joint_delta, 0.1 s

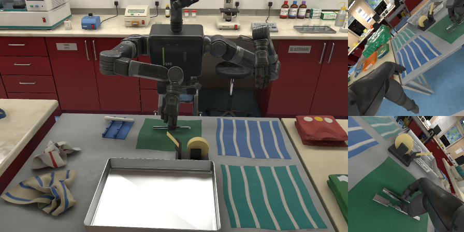R joints 104 14 -97 98 -125 87 -92, 544 4 825, -1 -9 -100, 100 -7 0, 10, tips 14 32 125, 23 56 126, 7 58 126, -10 42 56, -22 42 51. L joints 6 64 54 139 84 -110 28, 314 394 953, 0 0 -100, -100 0 0, 96, tips 15 12 123, 21 -106 124, 4 -106 125, -13 -107 122, -28 -104 102. Torso joints 171. Base. Camera 1634 68 1520, -86 -4 -51, -5 100 0

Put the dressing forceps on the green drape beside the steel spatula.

R500501500501500500500490t500509497i500497498m500495497r500501499l500500500 B500500500
